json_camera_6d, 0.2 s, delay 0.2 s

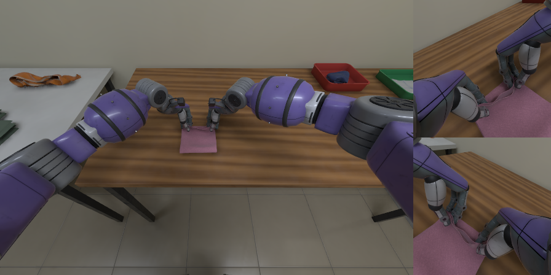R 18 -39 644, -21 78 59, -25 -62 74, 0, tips 14 42 124, 22 54 126, 4 54 126, -12 51 121. L -74 -40 644, 22 78 59, -24 62 -74, 0, tips 16 -41 124, 21 -56 125, 4 -55 126, -13 -51 121. Base. Head 0 52. Camera 506, 0 -62 -78
{"right": {"position": [0.018, -0.039, 0.644], "rotation": [-0.945, -0.008, -0.328, -0.252, -0.623, 0.740], "gripper": 0.000, "thumb": [0.014, 0.042, 0.124], "index": [0.022, 0.054, 0.126], "middle": [0.004, 0.054, 0.126], "ring": [-0.012, 0.051, 0.121]}, "left": {"position": [-0.074, -0.040, 0.644], "rotation": [0.945, -0.016, -0.326, -0.245, 0.625, -0.741], "gripper": 0.000, "thumb": [0.016, -0.041, 0.124], "index": [0.021, -0.056, 0.125], "middle": [0.004, -0.055, 0.126], "ring": [-0.013, -0.051, 0.121]}, "base": [0.000, 0.000, 0.000], "head": [0.000, 0.902]}

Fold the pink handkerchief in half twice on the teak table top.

{"right": {"position": [0.016, -0.043, 0.646], "rotation": [-0.937, 0.074, -0.342, -0.284, -0.731, 0.620], "gripper": 0.011, "thumb": [0.015, 0.035, 0.124], "index": [0.021, 0.058, 0.125], "middle": [0.004, 0.058, 0.125], "ring": [-0.013, 0.058, 0.121]}, "left": {"position": [-0.072, -0.044, 0.646], "rotation": [0.938, 0.066, -0.339, -0.276, 0.733, -0.621], "gripper": 0.013, "thumb": [0.015, -0.034, 0.124], "index": [0.021, -0.059, 0.125], "middle": [0.004, -0.059, 0.125], "ring": [-0.012, -0.060, 0.121]}, "base": [0.000, 0.000, 0.000], "head": [-0.002, 0.902]}
